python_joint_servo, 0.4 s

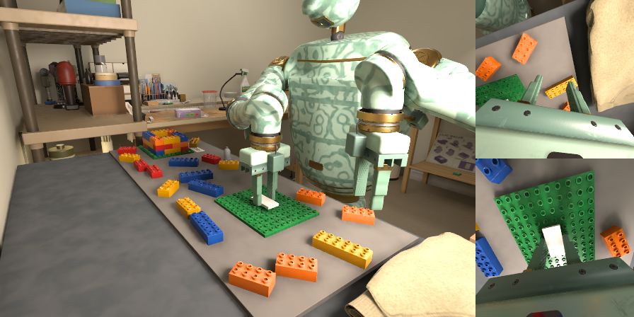R joints 78 -16 -67 65 103 -132 28, 481 131 37, -1 0 -100, -100 -3 1, 31. L joints 54 67 -31 126 138 -142 75, 414 339 105, 0 0 -100, 49 87 0, 48. Torso joints 228. Base. Camera 868 601 323, -53 -79 -30, -83 55 0
right.servo_j([1.363, -0.278, -1.175, 1.134, 1.805, -2.296, 0.490])
right.gripper.move(0.031)
left.servo_j([0.949, 1.161, -0.546, 2.195, 2.408, -2.484, 1.300])
left.gripper.move(0.048)
torso.move(0.228)
base.move(0.000, 0.000, 0.000)

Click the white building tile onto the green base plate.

right.servo_j([1.350, -0.277, -1.181, 1.135, 1.779, -2.280, 0.479])
right.gripper.move(0.000)
